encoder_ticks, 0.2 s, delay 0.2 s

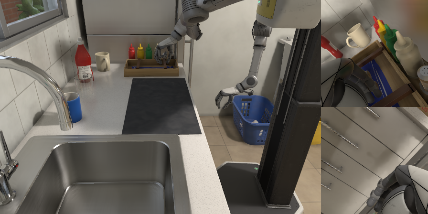R joints -19 41 -64 69 -94 -46 149, 179 -301 662, 26 0 -97, 97 1 26, 15, tips 16 35 135, 25 66 135, 7 66 135, -11 66 131. L joints 76 -9 -102 71 41 -78 120, 546 -261 965, 0 -2 -100, -99 -12 0, 24, tips 15 -31 134, 25 -71 135, 7 -70 135, -11 -43 71. Torso joints 922. Base. Camera 480 1101 1400, 6 -88 -47, -100 -6 0
1830,2520,1316,2835,973,1520,3745,15,16,35,135,25,66,135,7,66,135,-11,66,131,2918,1940,889,2853,2515,1158,3413,24,15,-31,134,25,-71,135,7,-70,135,-11,-43,71,922,0,0,2048

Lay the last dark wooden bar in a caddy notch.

1831,2518,1316,2832,972,1519,3746,15,16,35,134,25,66,135,6,66,135,-11,65,131,2948,2056,925,3023,2514,1103,3429,42,14,-20,134,25,-81,135,7,-81,135,-11,-43,71,924,0,0,2048
